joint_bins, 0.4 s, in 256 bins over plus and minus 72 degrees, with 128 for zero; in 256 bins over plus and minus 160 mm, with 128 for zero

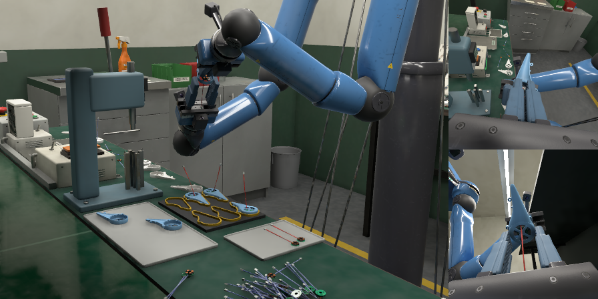R joints -10 11 54 138 -107 70, 438 -9 286, -6 64 77, 100 10 0, 39. L joints -3 3 120 65 -98 123, 438 -1 320, 8 -90 -42, -100 -8 0, 7. Torso joints 718. Base. Camera 740 1178 426, -28 -93 -24, -96 28 1

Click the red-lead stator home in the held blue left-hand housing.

128 128 128 128 128 128 0 128 128 128 128 128 128 23 128 128 128 128
